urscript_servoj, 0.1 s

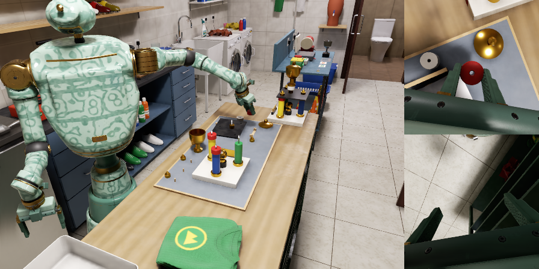R joints 6 2 -3 100 48 -128 49, 373 -235 806, 0 0 -100, 0 100 0, 110. L joints 104 134 -116 91 76 -71 -88, 20 770 964, -9 43 -90, 98 21 0, 36. Torso joints 413. Base. Camera 1295 79 1581, -84 27 -46, 32 95 -3
servoj([0.1093, 0.0374, -0.0560, 1.7401, 0.8339, -2.2265, 0.8564]) # right
rq_move(0) # right
servoj([1.8073, 2.3442, -2.0269, 1.5927, 1.3280, -1.2438, -1.5313]) # left
rq_move(171) # left
set_torso([0.413])
set_base([0.000, 0.000, 0.0000])

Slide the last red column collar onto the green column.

servoj([0.1092, 0.0388, -0.0571, 1.7374, 0.8331, -2.2222, 0.8550]) # right
servoj([1.7608, 2.2969, -1.9868, 1.7621, 1.3500, -1.3864, -1.3016]) # left
rq_move(197) # left
set_torso([0.414])
set_base([0.000, 0.000, 0.0001])
